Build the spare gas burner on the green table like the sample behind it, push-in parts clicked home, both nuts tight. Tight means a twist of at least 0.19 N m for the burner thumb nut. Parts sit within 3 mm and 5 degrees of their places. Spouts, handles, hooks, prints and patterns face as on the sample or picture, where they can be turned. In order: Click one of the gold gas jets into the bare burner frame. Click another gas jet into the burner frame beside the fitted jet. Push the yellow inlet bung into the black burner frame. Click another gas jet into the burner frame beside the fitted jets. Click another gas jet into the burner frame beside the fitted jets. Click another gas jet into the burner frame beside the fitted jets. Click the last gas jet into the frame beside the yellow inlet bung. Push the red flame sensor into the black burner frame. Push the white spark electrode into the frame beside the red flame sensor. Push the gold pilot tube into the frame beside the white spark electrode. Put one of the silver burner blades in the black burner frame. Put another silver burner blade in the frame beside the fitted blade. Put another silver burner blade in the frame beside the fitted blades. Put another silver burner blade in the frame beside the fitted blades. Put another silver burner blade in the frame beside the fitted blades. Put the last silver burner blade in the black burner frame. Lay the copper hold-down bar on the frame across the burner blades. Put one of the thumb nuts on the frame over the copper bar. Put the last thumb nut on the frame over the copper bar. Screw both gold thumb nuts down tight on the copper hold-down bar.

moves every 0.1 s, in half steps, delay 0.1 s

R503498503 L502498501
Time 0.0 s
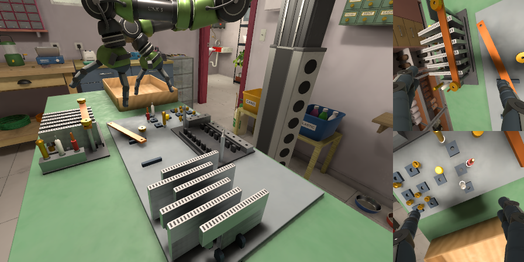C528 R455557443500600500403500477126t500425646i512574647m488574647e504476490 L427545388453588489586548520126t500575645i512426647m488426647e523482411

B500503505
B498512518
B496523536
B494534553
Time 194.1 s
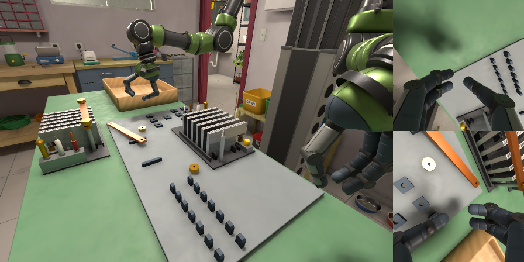C528 R442562426462592490408461497029t500477629i512522630m488523631e525508474 L550548300500600500400500502016t500517646i512483647m488484647e605513375

hold
hold
hold
hold
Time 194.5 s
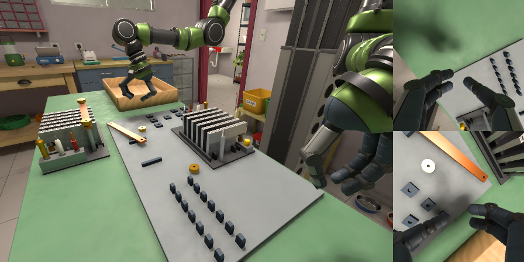C528 R441562425475597499403475506029t500477629i512522630m488523631e514502469 L550548300500600500400500503016t500517646i512483647m488484647e605513375

hold
hold
hold
hold
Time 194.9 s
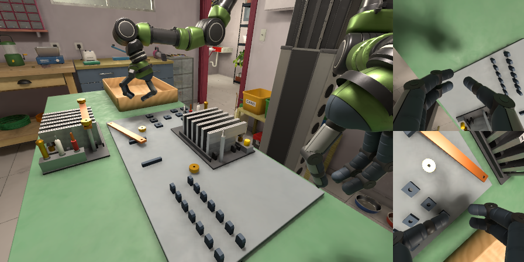C528 R442562425475597499403475505029t500477629i512522630m488523631e514502469 L550548300500600500400500502016t500517646i512483647m488484647e605513375

R501498498495512512500
R502498493490524519500
R501506479495544505500
R496512468502558485500
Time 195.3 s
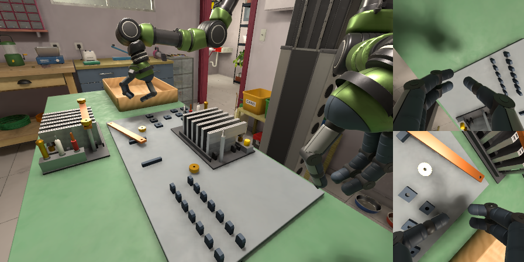C528 R441562424469595498406469514029t500477629i512522630m488523631e517503470 L550548300500600500400500503016t500517646i512483647m488484647e605513375

R492518459504572474500
R490520459503580479500
R493520463498584486500
R494518467498586490500
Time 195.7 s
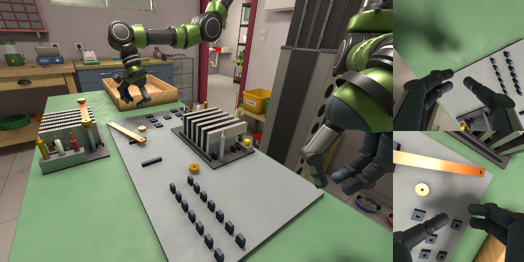C528 R440566418482598511417479551029t500477629i512522630m488523631e510498465 L550548300500600500400500503016t500517646i512483647m488484647e605513375

R496516470494588491500
R495516470494588493500
R495518472492588494500
R493518471492588494500
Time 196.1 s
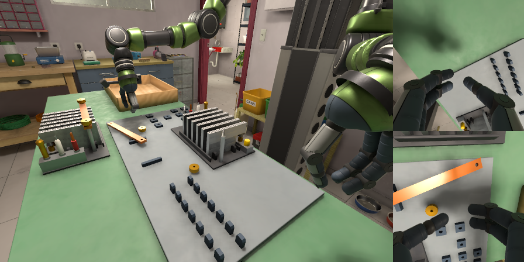C528 R439569412494599515452484586029t500477629i512522630m488523631e507495463 L550548300500600500400500503016t500517646i512483647m488484647e605513375

R493518471491588496500
R495518470491588496500
R496520470491588498500
R496520468489588499500
